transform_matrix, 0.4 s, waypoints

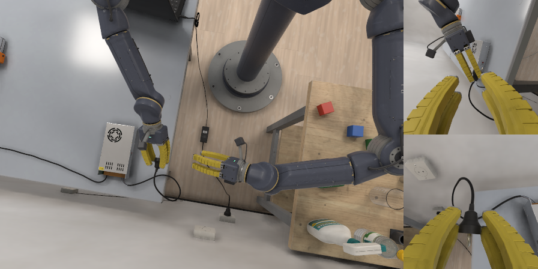R 790 -14 129, 64 50 -58, 42 -86 -29, 32. L 688 102 219, 32 -87 -38, -46 21 -87, 34. Camera 688 122 1122, -8 -7 -99, -59 81 0
right matrix: 0.646 0.416 0.640 0.790 0.056 -0.862 0.504 -0.014 0.761 -0.289 -0.580 0.129; gripper: 0.032
left matrix: -0.832 -0.455 0.317 0.688 -0.446 0.208 -0.871 0.102 0.330 -0.866 -0.376 0.219; gripper: 0.034

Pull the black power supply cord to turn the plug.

right matrix: 0.648 0.657 0.386 0.743 0.144 -0.603 0.785 0.019 0.748 -0.453 -0.485 0.155; gripper: 0.000
left matrix: -0.892 -0.426 0.149 0.687 -0.370 0.499 -0.784 0.110 0.260 -0.754 -0.603 0.210; gripper: 0.033
